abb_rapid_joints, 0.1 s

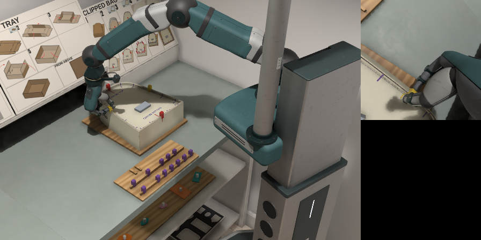R joints -42 59 71 47 -57, 516 379 912, 13 -56 -82, -8 82 -57, 7, tips 22 18 126, 20 39 113, 6 40 63. Torso joints 717. Base. Camera -830 993 1979, 65 -46 -60, -57 -82 1
MoveAbsJ [-41.6,58.7,70.7,46.6,-56.6], vmax, fine, tool0;
g_MoveTo 6.9;
Set_thumb [21.8,17.9,125.6];
Set_index [20.0,39.3,113.1];
Set_middle [5.7,40.3,63.3];
Set_torso [717.5];
Set_base [0.0,0.0,0.0];

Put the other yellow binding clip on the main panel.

MoveAbsJ [-41.6,58.5,71.0,46.5,-56.6], vmax, fine, tool0;
g_MoveTo 0.0;
Set_thumb [21.8,22.8,125.1];
Set_index [20.0,36.1,110.9];
Set_middle [5.2,40.4,63.7];
